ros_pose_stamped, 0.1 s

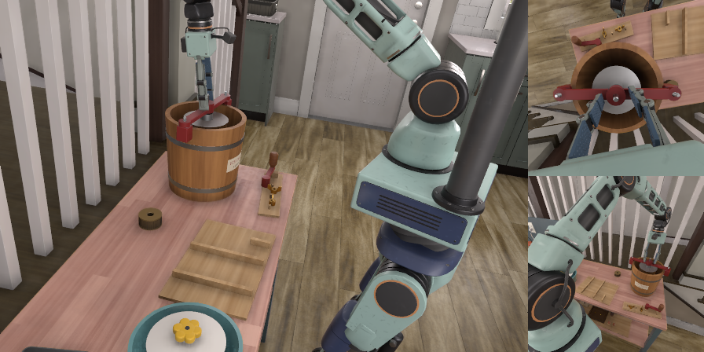R 615 -15 272, -13 -5 -99, -45 89 1, 56. Base. Camera -119 916 685, 43 -77 -47, -84 -54 11
pose: {position: {x: 0.6147, y: -0.0147, z: 0.2715}, orientation: {x: 0.233, y: -0.970, z: 0.010, w: 0.068}}
gripper: {position: 0.0562}
base: {forward: 0.0000, left: 0.0000, turn_left: 0.000}

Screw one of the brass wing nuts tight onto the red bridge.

pose: {position: {x: 0.6147, y: -0.0147, z: 0.2805}, orientation: {x: 0.233, y: -0.970, z: 0.011, w: 0.068}}
base: {forward: -0.0001, left: 0.0000, turn_left: 0.000}
